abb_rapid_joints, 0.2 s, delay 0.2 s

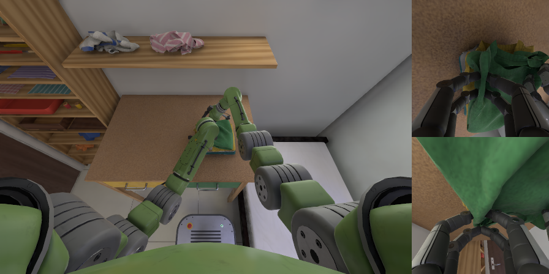R joints -7 44 8 34 63 -98 -142, 661 6 907, 3 55 -84, -100 9 2, 2, tips 19 -10 145, 18 8 144, -18 6 143, -18 -4 143. L joints -29 -3 37 73 28 -112 -116, 524 -6 898, 30 0 -95, 95 -1 30, 1, tips 18 11 145, 18 -6 142, -18 -7 143, -18 10 144. Torso joints 784. Base. Head 0 57. Camera 104 -1 1617, 54 0 -84, 0 -100 0
T_ROB_R: MoveAbsJ [-6.7,44.1,8.0,34.4,62.7,-97.7,-141.6], vmax, fine, tool0;
T_ROB_R: g_MoveTo 2.2;
T_ROB_R: Set_thumb [18.6,-9.7,144.7];
T_ROB_R: Set_index [18.4,8.5,144.1];
T_ROB_R: Set_middle [-18.4,5.7,143.0];
T_ROB_R: Set_ring [-18.4,-4.0,142.9];
T_ROB_L: MoveAbsJ [-29.2,-2.9,36.7,73.4,27.7,-111.6,-116.2], vmax, fine, tool0;
T_ROB_L: g_MoveTo 1.1;
T_ROB_L: Set_thumb [18.0,10.7,145.0];
T_ROB_L: Set_index [18.4,-6.4,142.2];
T_ROB_L: Set_middle [-18.4,-7.4,143.5];
T_ROB_L: Set_ring [-18.4,9.8,144.2];
Set_torso [784.1];
Set_base [0.0,0.0,0.0];
Set_head [0.0,57.3];

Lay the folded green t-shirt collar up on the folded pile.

T_ROB_R: MoveAbsJ [-7.2,44.4,7.4,34.7,61.9,-97.3,-141.3], vmax, fine, tool0;
T_ROB_R: g_MoveTo 0.0;
T_ROB_R: Set_thumb [18.5,12.1,132.6];
T_ROB_R: Set_index [18.4,-21.1,126.0];
T_ROB_R: Set_middle [-18.4,-20.3,126.5];
T_ROB_R: Set_ring [-18.4,21.6,125.8];
T_ROB_L: MoveAbsJ [-28.8,-2.8,36.7,73.2,28.0,-111.7,-116.5], vmax, fine, tool0;
T_ROB_L: g_MoveTo 0.0;
T_ROB_L: Set_thumb [18.2,-11.4,132.8];
T_ROB_L: Set_index [18.4,19.1,127.4];
T_ROB_L: Set_middle [-18.4,20.3,126.5];
T_ROB_L: Set_ring [-18.4,-20.3,126.1];
Set_torso [781.0];
